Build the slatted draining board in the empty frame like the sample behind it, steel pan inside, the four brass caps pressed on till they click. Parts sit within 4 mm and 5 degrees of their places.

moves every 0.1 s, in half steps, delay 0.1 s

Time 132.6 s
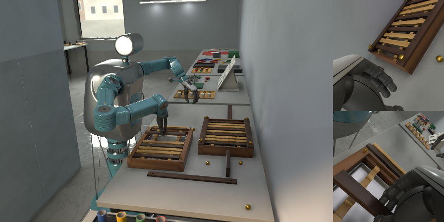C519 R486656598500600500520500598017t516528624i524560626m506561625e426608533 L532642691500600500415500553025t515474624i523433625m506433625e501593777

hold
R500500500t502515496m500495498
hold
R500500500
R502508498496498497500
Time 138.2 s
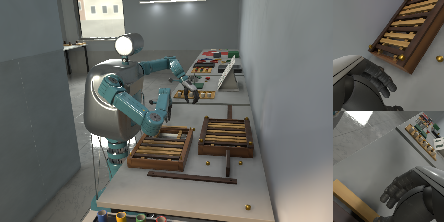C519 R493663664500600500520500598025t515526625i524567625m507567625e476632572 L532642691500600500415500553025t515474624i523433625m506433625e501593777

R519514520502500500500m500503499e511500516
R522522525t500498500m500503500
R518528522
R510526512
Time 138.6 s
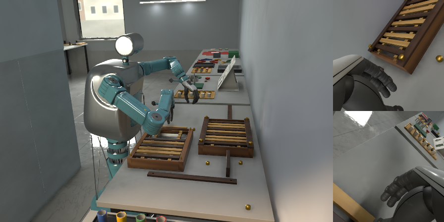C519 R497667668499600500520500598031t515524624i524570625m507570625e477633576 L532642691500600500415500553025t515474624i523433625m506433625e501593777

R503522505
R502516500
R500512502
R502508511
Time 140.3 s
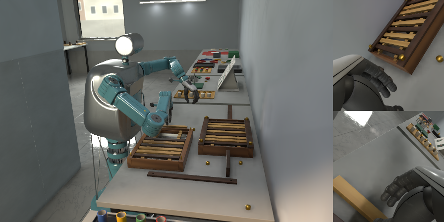C519 R494668669500600500520500598031t515524624i524570625m507570625e476635576 L532642691500600500415500553025t515474624i523433625m506433625e501593777

R495522493
R495522495
R500518498498500498500
R502510500
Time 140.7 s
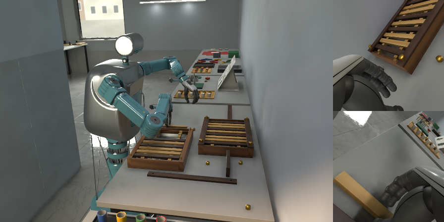C519 R493672668500600500521500598031t515524624i524570625m507570625e474637575 L532642690500600500415500553025t515474624i523433625m506433625e501593777

R500504500
hold
hold
Rt500502500i500498500m500497500
Rt500504500i500496500m500495500
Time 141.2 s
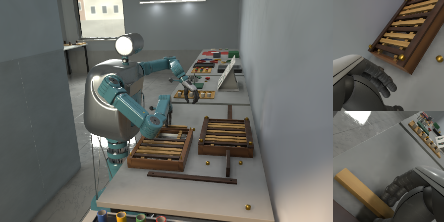C519 R493673668501600500521500598029t515525624i524569625m507569625e474637575 L532642691500600500415500553025t515474624i523433625m506433625e501593777

Ri500496500
Rt500504500i500495500m500495500
Rt500503500i500495500m500495500
Rt500503500i500495500m500495500
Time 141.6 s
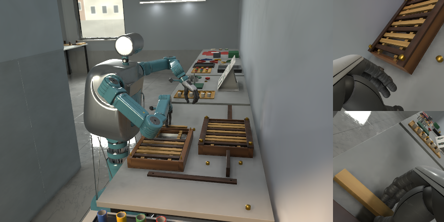C519 R493673668501600500521500598020t515528624i524563625m507563626e474637575 L532642691500600500415500553025t515474624i523433625m506433625e501593777

Rt500499500i500495500m499500500
Rt500503499i500499499m499499499
Rt501508498i499498499m499497498
Rt501514496i499496498m500494497
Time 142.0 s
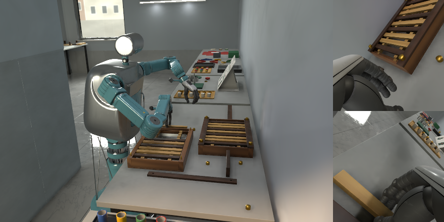C519 R493673668501600500521500598019t515528624i524562625m506562625e474637575 L532642691500600500415500553025t515474624i523433625m506433625e501593777

Rm500494498
R500496500t501512497i499494498
R500490500
R500482500
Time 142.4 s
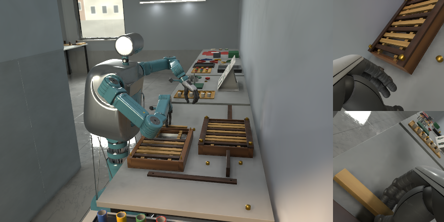C519 R493672668501600500521500598018t515530624i524562625m506562625e474637575 L532642691500600500415500553025t515474624i523433625m506433625e501593777

R500478500
R500472500
R500468500
R500478500
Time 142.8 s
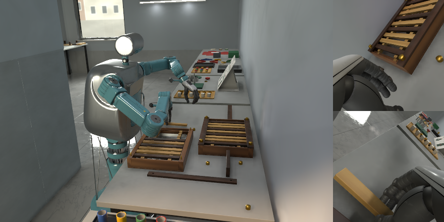C519 R493666668501600500521500598018t515530624i524562625m506562625e476635575 L532642691500600500415500553025t515474624i523433625m506433625e501593777

hold
hold
hold
R499492482
R496482456
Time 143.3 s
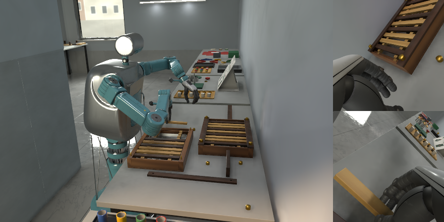C519 R493665668500600500521500598018t515530624i524562625m506562625e476634574 L532642691500600500415500553025t515474624i523433625m506433625e501593777

R495472432
R494466417
R492462407500500502500
R491462400
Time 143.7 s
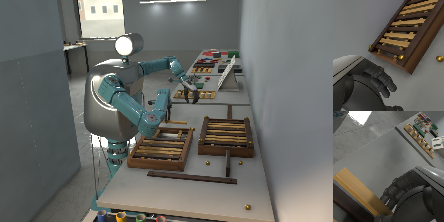C519 R492659652501600500521500598018t515530624i524562625m506562625e468628559 L532642691500600500415500553025t515474624i523433625m506433625e501593777

R491468398500498502500
R492474397
R492486395
R492498395
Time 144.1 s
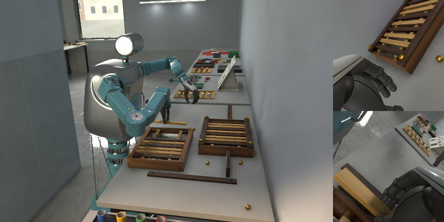C519 R490652630500600500521500598018t515530624i524562625m506562625e452619543 L532642691500600500415500553025t515474624i523433625m506433625e501593777

R493510399
R493520409
R493524429
R495520452
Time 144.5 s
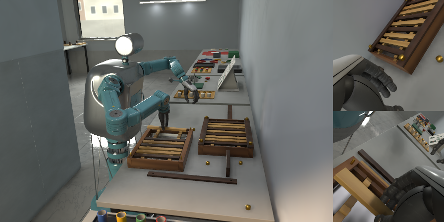C519 R488656608500600500521500598018t515530624i524562625m506562625e435613535 L532642690500600500415500553025t515474624i523433625m506433625e501593777

R498512477
hold
hold
R500500500
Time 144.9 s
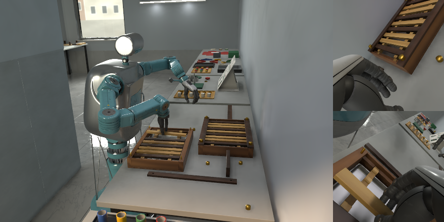C519 R488657605500600500520500598018t515530624i524562625m506562625e432613535 L532642691500600500415500553025t515474624i523433625m506433625e501593777

R500500500500498500500
R500500502497498495500
R497500504495498493500
R498506500496498491500
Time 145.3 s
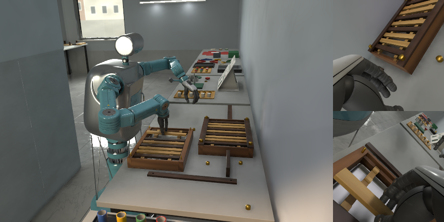C519 R488657605502600498519501598018t515530624i524562625m506562625e432613535 L532642691500600500415500553025t515474624i523433625m506433625e501593777

R500514498498498491500
R500516498498500489500
R498514500498500491500
R496508501
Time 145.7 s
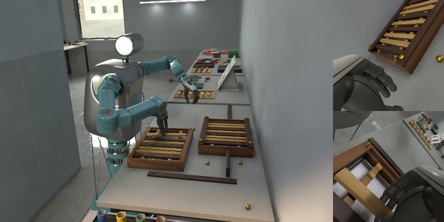C519 R488660605509600496519502598018t515530624i524562625m506562625e430612534 L532642690500600500415500553025t515474624i523433625m506433625e501593777

R494506501
R496506499501500504500
R500508500502500509500e508500502
R504510501502500509500
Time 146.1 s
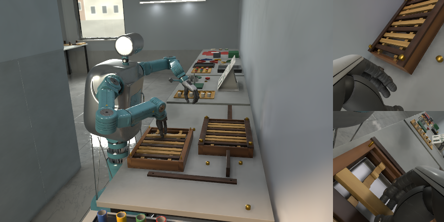C519 R487662605506600497519502598018t515530624i524562625m506562625e430613534 L532642691500600500415500553025t515474624i523433625m506433625e501593777

R502508500501500506500
R502504500501500504500
R500502500
hold
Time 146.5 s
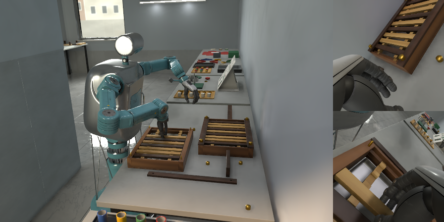C519 R488663605503600498519501598018t515530624i524562625m506562625e431613535 L532642691500600500415500553025t515474624i523433625m506433625e501593777

hold
Rt500509498i500496499m500495498
Rt500503500i500499500m500498500
Rt500499500i500501500m500501500
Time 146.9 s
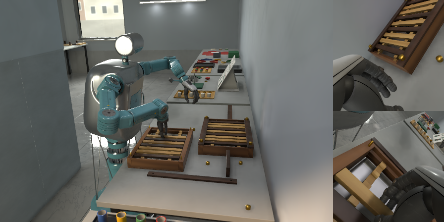C519 R488663605503600498519501598019t515529624i524563625m507562625e431613535 L532642691500600500415500553025t515474624i523433625m506433625e501593777

Rt500499500i500501500m500502500
Rt500498500i500502500m500502500
Rt500498500
hold
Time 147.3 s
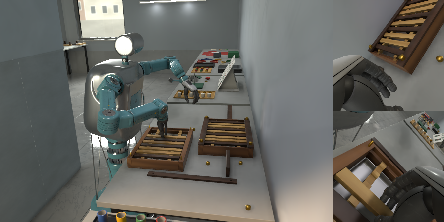C519 R488663605503600498519501598021t515529624i524565625m506564625e431613535 L532642691500600500415500553025t515474624i523433625m506433625e501593777

hold
R500498500
R500488498t500497500
R500474500
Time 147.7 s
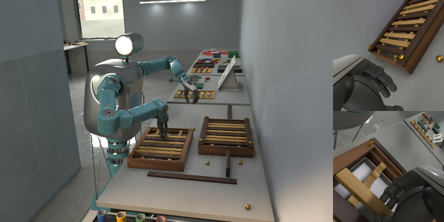C519 R488662605503600498519501598022t515528624i524565625m507565625e431613535 L532642691500600500415500553025t515474624i523433625m506433625e501593777

R502460511
R505454527t501500500i500501500m500502500
R511470559t500501500
R516492587502502502500i500501500
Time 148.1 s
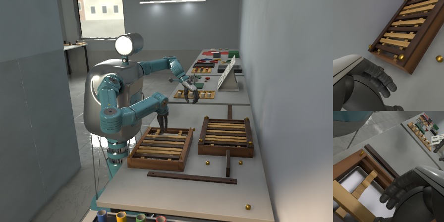C519 R489654614503600498519501598025t515526624i524566625m507566625e438614536 L532642690500600500415500553025t515474624i523433625m506433625e501593777

R517506601i500501500
R517510601504502503500e591538554
R516512597504502503500e583532557
R515514589502502502500
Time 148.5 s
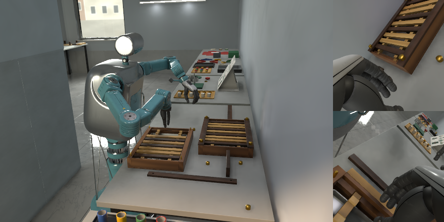C519 R492656633500600499520501598025t515527624i524566625m507566625e457622547 L532642691500600500415500553025t515474624i523433625m506433625e501593776

R511514571
R507510550502500500500
R504506523
R501502506
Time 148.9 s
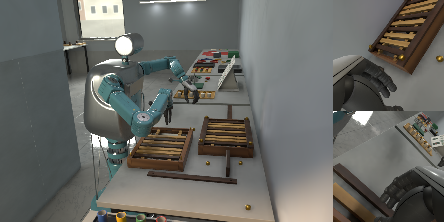C519 R494658644500600500520500598025t515527624i524566625m507566625e465626556 L532642691500600500415500553025t515474624i523433625m506433625e501593777

hold
R500500500
Rt500497501i500504500m500504500
Rt500491501i500509500m500509500
Rt500488500i500512500m500512500
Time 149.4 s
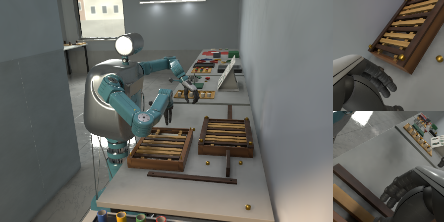C519 R494658644500600500520500598036t515522625i524572625m507572626e465626556 L532642691500600500415500553025t515474624i523433625m506433625e501593777

hold
hold
Rt500498500
hold
